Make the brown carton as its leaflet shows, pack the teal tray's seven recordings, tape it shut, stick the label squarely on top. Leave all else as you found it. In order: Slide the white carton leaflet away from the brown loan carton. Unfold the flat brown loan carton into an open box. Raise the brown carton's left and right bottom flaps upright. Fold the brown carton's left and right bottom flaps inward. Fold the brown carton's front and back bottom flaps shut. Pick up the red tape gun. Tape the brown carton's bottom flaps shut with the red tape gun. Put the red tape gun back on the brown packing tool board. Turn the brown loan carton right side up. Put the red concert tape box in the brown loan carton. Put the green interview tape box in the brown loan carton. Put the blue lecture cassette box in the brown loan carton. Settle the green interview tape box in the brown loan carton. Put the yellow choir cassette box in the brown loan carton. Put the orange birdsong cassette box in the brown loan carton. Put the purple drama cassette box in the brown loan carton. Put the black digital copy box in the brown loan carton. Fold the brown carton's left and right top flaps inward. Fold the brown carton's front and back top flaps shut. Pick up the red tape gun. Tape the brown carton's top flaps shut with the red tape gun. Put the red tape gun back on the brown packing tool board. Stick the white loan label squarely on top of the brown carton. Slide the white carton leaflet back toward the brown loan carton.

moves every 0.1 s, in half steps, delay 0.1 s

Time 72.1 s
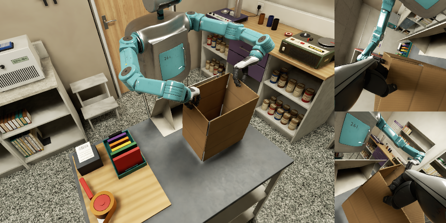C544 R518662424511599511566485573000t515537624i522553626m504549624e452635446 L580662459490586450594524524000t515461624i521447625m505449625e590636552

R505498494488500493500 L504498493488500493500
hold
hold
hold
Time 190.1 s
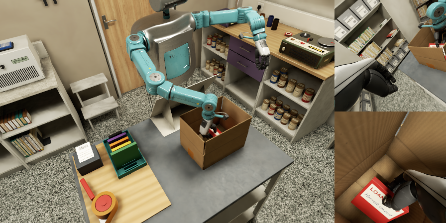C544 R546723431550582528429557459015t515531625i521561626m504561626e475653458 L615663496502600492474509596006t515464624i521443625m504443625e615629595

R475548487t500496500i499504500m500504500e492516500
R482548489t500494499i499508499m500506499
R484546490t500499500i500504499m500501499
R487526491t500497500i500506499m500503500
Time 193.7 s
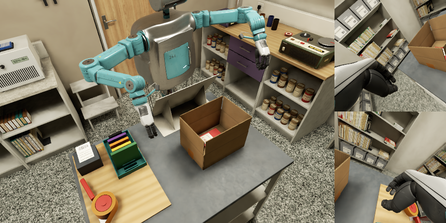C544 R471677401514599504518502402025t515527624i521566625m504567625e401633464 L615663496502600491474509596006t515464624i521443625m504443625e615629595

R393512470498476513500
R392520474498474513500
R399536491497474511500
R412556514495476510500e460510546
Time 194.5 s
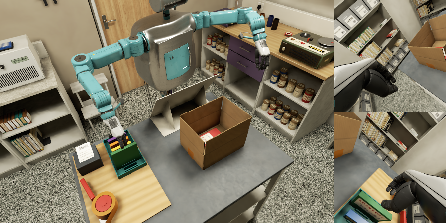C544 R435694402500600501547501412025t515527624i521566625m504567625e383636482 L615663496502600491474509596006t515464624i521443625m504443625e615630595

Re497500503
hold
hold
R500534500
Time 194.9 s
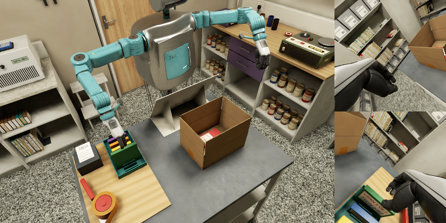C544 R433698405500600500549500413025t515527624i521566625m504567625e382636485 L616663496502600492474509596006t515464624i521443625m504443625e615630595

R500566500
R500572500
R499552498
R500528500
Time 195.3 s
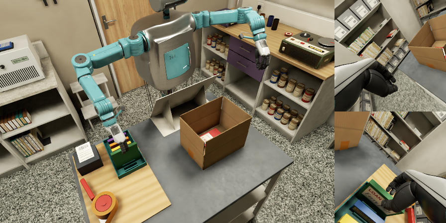C544 R433709405500600500550500413025t515527624i521566625m504567625e383636483 L615663496502600492474509596006t515464624i521443625m504443625e615630595

hold
hold
R500500500t500503500i500497500m500498500
Rt500505500i500495500m500496500
Ri500495500m500496500
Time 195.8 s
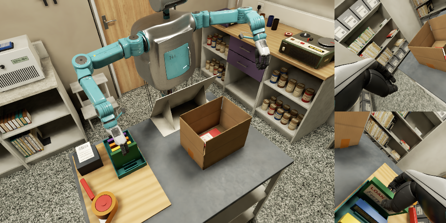C544 R433712405500600500549500413024t515527624i521566625m504566625e384636482 L615663496502600492474509596006t515464624i521443625m504443625e615630595

Rt500504500i500495500m500496500
Rt500504500i500495500m500496500
Rt500502500i500499500m500496500
Rt500499500m500495500
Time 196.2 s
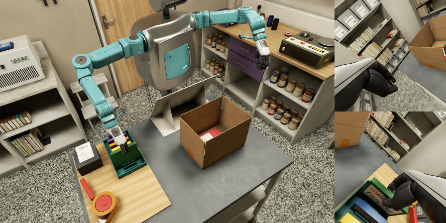C544 R432712405500600500549500413014t515532625i521560626m504561625e384636482 L615663496502600492474509596006t515464624i521443625m504443625e615630595

Rt500505499i500496499m500500499
Rt501512497i500492498m500499499
Rt502518494i499489496m500497498
Ri499489496
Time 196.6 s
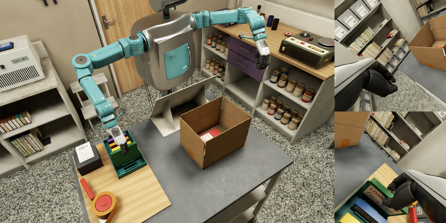C544 R432712405500600500549500413013t515532625i521559626m504560625e384636482 L615663496502600492474509596006t515464624i521443625m504443625e615630595

Rt501516495i499488496m500495498
hold
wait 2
R502454499500502500500
R503410497
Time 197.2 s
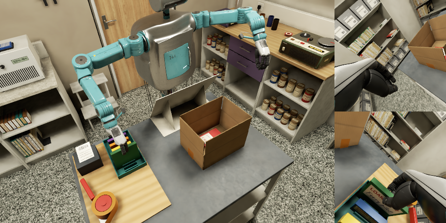C544 R433712405500600500549500413011t515533624i521559626m504560625e384636482 L615663496502600492474509596006t515464624i521443625m504443625e615630595

R511386488499506498500
R519388480501510496500
R523392474500512494500
R527394473500514494500
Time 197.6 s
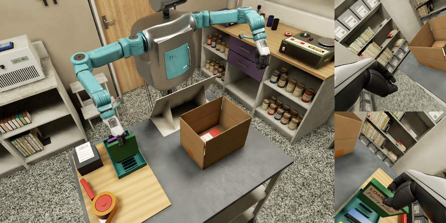C544 R435691403502600500546499411011t515533624i521559626m504560625e383635484 L615663497502600491474509596006t515464624i521443625m504443625e615630595

R537396478503520495500
R550404485506526494500
R574426494515534493500
R591448504521544494500
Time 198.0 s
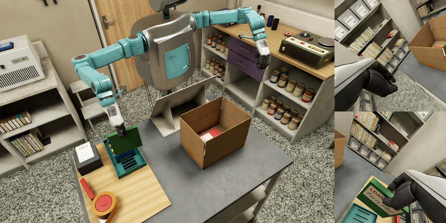C544 R442670398506600501533499406011t515533624i521559626m504560625e387633477 L615663496502600492474509596006t515464624i521443625m504443625e615630595

R602464513524548495500e572480434 Le502500499
R606474518525550494500e581476438
R606476520525552494500e589472442
R608482519525552494500e598474445
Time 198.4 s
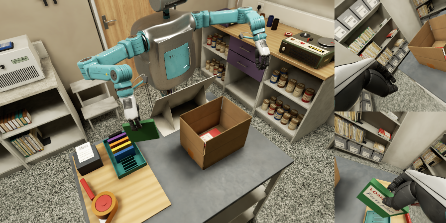C544 R463662400514598514501514401011t515533624i521559626m504560625e401630464 L615663496502600492474509596006t515464624i521443625m504443625e615630595

R608480519525550494500e604474452
R607480522527550494500e607474461
R605480523527550494500e606474472
R606482524525548494500e609476480
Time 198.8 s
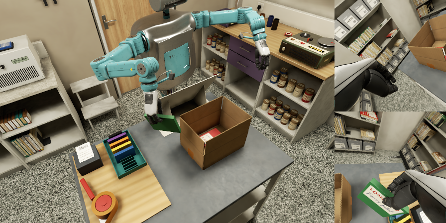C544 R485658405525593526467533412011t515533624i521559626m504560625e422625454 L615663496502600492474509596006t515464624i521443625m504443625e615630595

R605488531521542494500e599480489
R601494538515536495500e592490493
R597500546511530495500e579498497
R597504552508524493500e571500501
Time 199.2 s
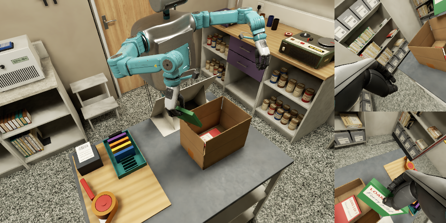C544 R507655411537588530444547432011t515533624i521559626m504560625e443621451 L615663496502600492474509596006t515464624i521443625m504443625e615630595

R597510556506520494500e569500506 Le500500500
R597512556507520496500e570502510
R597510556507520496500e571502514
R594514555507518496500e576504517
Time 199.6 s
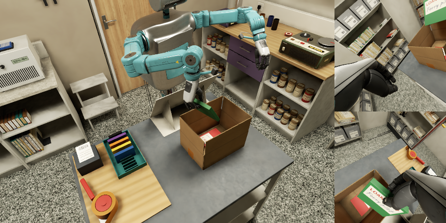C544 R528656422545585528436553444011t515533624i521559626m504560625e458621452 L615663496502600492474509596006t515464624i521443625m504443625e615629595

R587530551507516496500e570510518
R575554542508514498500
R549580525506510500500
R523598508506504500500
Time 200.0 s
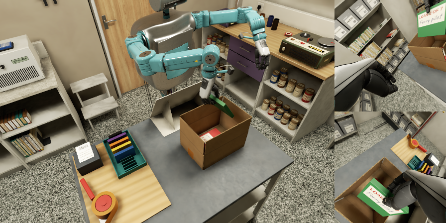C544 R546663433550582527431557455011t515533624i521559626m504560625e473623455 L615663497502600492474509596006t515464624i521443625m504443625e615629595

R504610499504502501500
R499612498502500501500
R499612498
R500610500e501548502
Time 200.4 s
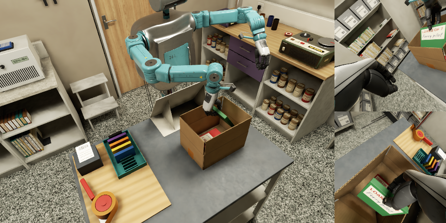C544 R549685433550582528429557459011t515533624i521559626m504560625e476635455 L615663496502600492474509596006t515464624i521443625m504443625e615629595

R500604500
R498594501
R498572499
R499550498t502512496i500491497m500496499
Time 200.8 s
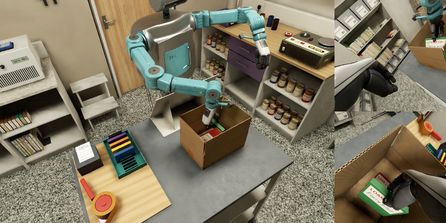C544 R549707434549582529429557459011t515533624i521559626m504560625e476645457 L615663496502600492474509596006t515464624i521443625m504443625e615629595

R497528497t501504499i500497499m500499500
R493516496t500499500i500501500m500501500
R480516489t500499500i500501500
R470526484t500501500
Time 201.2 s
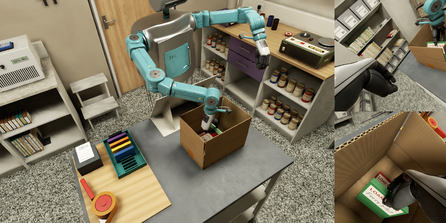C544 R549714433550582529429557459013t515532625i521560626m504561625e476649457 L615663496502600491474509596006t515464624i521443625m504443625e615629595

R467534481t500499500
R467538481t500498500i499502500m500502500
R469544482t500492499i499510499m500509499
R475550487t500497500i500505499m500504500
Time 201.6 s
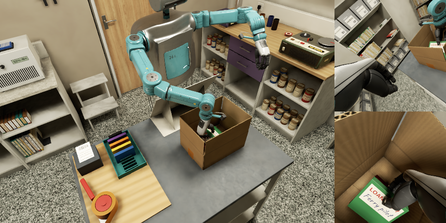C544 R542721429550582529429557459017t515531625i521562626m504562625e472652456 L615663496502600491474509596006t515464624i521443625m504443625e615629595

R482550489t500495500i500508499m500508500
R485544492i500505499m500506500e501514504
R487526491t500496500i500506499
R487506491m500501500
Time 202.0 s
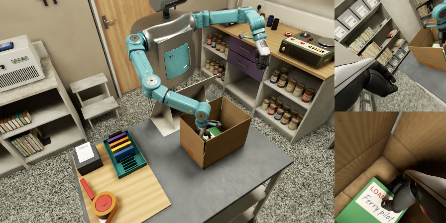C544 R538731427550582529429557459032t515525624i521572625m504572625e470656457 L615663496502600492474509596006t515464624i521443625m504443625e615629595

R490498495
Ri500498501m500498500
Ri500497501m500498500
hold
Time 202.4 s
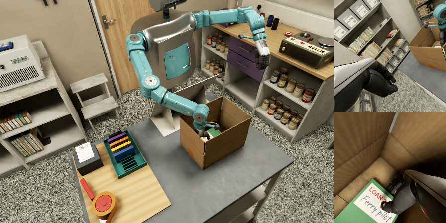C544 R536732426550582529429557459036t515523624i521574625m504573625e469656456 L615663496502600491474509596006t515464624i521443625m504443625e615629595

R500500500
R500476500
R502434501
R504402501
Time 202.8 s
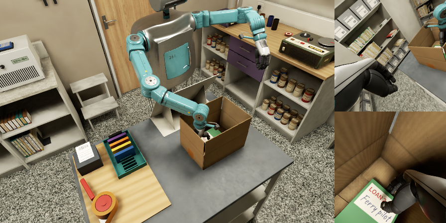C544 R536730426549582529429557459034t515522624i521572625m504571625e469656456 L615663496502600492474509596006t515464624i521443625m504443625e615629595

R502392501i500499500
R503392503
R505390503e495444489
R506390505e498442492
